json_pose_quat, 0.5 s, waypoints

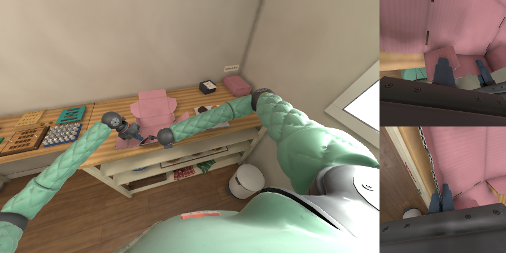R 623 -4 33, 51 -1 -86, 86 -2 51, 3. L 652 155 65, -1 -42 -91, -2 -91 42, 0. Base. Head -15 49. Camera 138 -18 712, 63 -17 -76, -26 -97 0
{"right": {"position": [0.623, -0.004, 0.033], "rotation": [0.187, 0.691, 0.673, 0.184], "gripper": 0.003}, "left": {"position": [0.652, 0.155, 0.065], "rotation": [0.215, 0.977, -0.009, -0.002], "gripper": 0.000}, "base": [0.000, 0.000, 0.000], "head": [-0.260, 0.855]}

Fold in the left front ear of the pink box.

{"right": {"position": [0.622, -0.004, 0.029], "rotation": [0.183, 0.691, 0.675, 0.182], "gripper": 0.000}, "left": {"position": [0.644, 0.147, 0.077], "rotation": [0.215, 0.976, -0.013, -0.002]}, "head": [-0.258, 0.855]}
